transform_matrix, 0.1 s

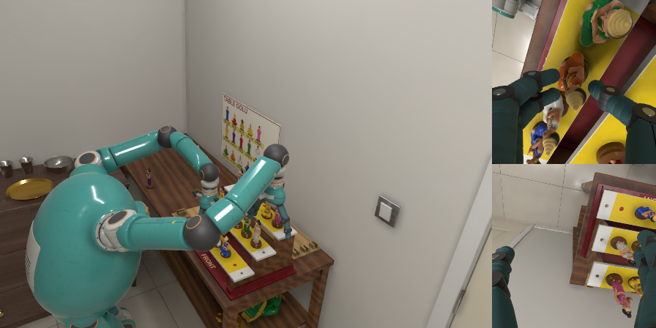R 441 -442 1205, 1 1 -100, -24 97 0, 126, tips 0 -75 145, 12 75 146, -12 74 146. L 415 -90 987, 1 0 -100, 93 38 1, 30, tips 0 24 146, 12 -23 147, -12 -23 146. Base. Camera -173 -1219 1907, 49 75 -45, 85 -53 5
right matrix: -0.971 -0.237 0.009 0.441 -0.237 0.971 0.006 -0.442 -0.010 0.003 -1.000 1.205; gripper: 0.126; thumb: 0.000 -0.075 0.145; index: 0.012 0.075 0.146; middle: -0.012 0.074 0.146
left matrix: -0.377 0.926 0.013 0.415 0.926 0.377 -0.003 -0.090 -0.008 0.011 -1.000 0.987; gripper: 0.030; thumb: 0.000 0.024 0.146; index: 0.012 -0.023 0.147; middle: -0.012 -0.023 0.146
base: 0.000 0.000 0.000

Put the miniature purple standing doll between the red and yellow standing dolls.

right matrix: -0.971 -0.237 0.009 0.441 -0.237 0.971 0.006 -0.443 -0.010 0.003 -1.000 1.205; thumb: 0.000 -0.076 0.145; index: 0.012 0.074 0.146; middle: -0.012 0.074 0.147
left matrix: -0.377 0.926 0.013 0.415 0.926 0.377 -0.003 -0.090 -0.007 0.011 -1.000 1.014; thumb: 0.000 0.024 0.145; middle: -0.012 -0.022 0.146
